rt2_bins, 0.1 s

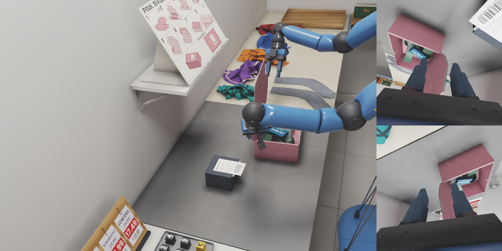R 631 -321 197, 8 59 -81, -96 27 10, 45. L 641 211 206, 3 -59 -81, 98 18 -10, 45. Base. Camera 487 1415 1076, 28 -78 -56, -96 -27 -9

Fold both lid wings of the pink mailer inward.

0 132 130 131 133 123 140 133 134 129 129 124 123 117 134 128 128 128
